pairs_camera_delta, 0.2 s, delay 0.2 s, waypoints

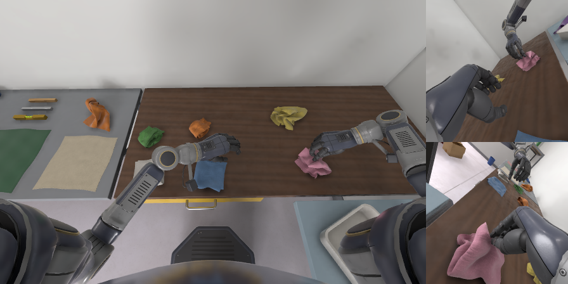R 400 58 675, -24 53 81, -97 -8 -23, 0, tips 13 43 124, 22 51 126, 2 50 125, -12 47 122, -27 49 109. L 64 47 621, 52 27 81, -77 57 30, 36, tips 15 -22 124, 21 -72 125, 4 -72 125, -12 -73 122, -28 -74 109. Base. Head 0 57. Camera 1471, 0 -54 -84

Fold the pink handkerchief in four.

R: position x=+3 y=+11 z=+11 rotation rx=+0.5 ry=-1.1 rz=-5.3 thumb thumb_x=+8 thumb_y=+37 thumb_z=-22 index index_x=-3 index_y=-25 index_z=-13 middle middle_x=+3 middle_y=-10 middle_z=-6 ring ring_x=+0 ring_y=+0 ring_z=+0 little little_x=+0 little_y=+0 little_z=+0 | L: position x=+0 y=+0 z=+0 rotation rx=+0.0 ry=-0.4 rz=+0.2 thumb thumb_x=+0 thumb_y=+0 thumb_z=+0 index index_x=+0 index_y=+0 index_z=+0 middle middle_x=+0 middle_y=+0 middle_z=+0 ring ring_x=+0 ring_y=+0 ring_z=+0 little little_x=+0 little_y=+0 little_z=+0 | base forward=+1 left=+1 turn_left=+0.0
